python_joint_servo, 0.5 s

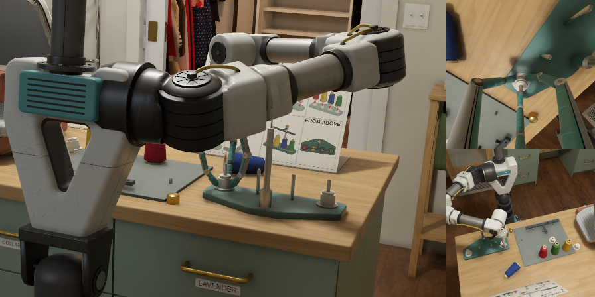R joints 111 43 -105 105 -81 84 56, 493 -124 935, 2 -1 -100, -100 -8 -2, 25, tips 0 -17 198, 17 8 199, -19 10 199. Torso joints 295. Base. Camera -1018 -604 1414, 92 30 -25, 32 -94 6
arm.servo_j([1.939, 0.745, -1.825, 1.831, -1.409, 1.469, 0.969])
arm.gripper.move(0.025)
arm.move_thumb(0.000, -0.017, 0.198)
arm.move_index(0.017, 0.008, 0.199)
arm.move_middle(-0.019, 0.010, 0.199)
torso.move(0.295)
base.move(0.000, 0.000, 0.000)

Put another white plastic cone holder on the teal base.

arm.servo_j([1.940, 0.745, -1.825, 1.831, -1.409, 1.470, 0.968])
arm.gripper.move(0.030)
arm.move_thumb(0.000, -0.021, 0.198)
arm.move_index(0.019, 0.009, 0.199)
arm.move_middle(-0.021, 0.011, 0.199)
